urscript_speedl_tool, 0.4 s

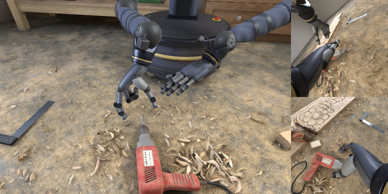R -23 385 421, 35 83 -44, -93 34 -10, 83, tips 15 -2 124, 24 96 125, 6 96 125, -10 40 66, -22 39 60. L 143 428 572, -16 98 -9, 88 18 43, 28, tips 56 -104 74, 27 -141 101, 5 -153 102, -17 -145 97, -40 -123 85. Camera 586, 0 62 78, 100 1 0

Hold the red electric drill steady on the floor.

speedl(in_tool([-0.042, 0.032, 0.077, 0.00, 0.00, 0.00]), a=5) # right
rq_move(34) # right
set_thumb([0.000, 0.000, 0.000]) # right
set_index([0.000, 0.000, 0.000]) # right
set_middle([0.000, 0.000, 0.000]) # right
set_ring([0.000, 0.000, 0.000]) # right
set_little([0.000, 0.000, 0.000]) # right
speedl(in_tool([0.001, 0.017, 0.092, 0.00, 0.00, 0.00]), a=5) # left
rq_move(182) # left
set_thumb([0.000, 0.000, 0.000]) # left
set_index([0.000, 0.000, 0.000]) # left
set_middle([0.000, 0.000, 0.000]) # left
set_ring([0.000, 0.000, 0.000]) # left
set_little([0.000, 0.000, 0.000]) # left
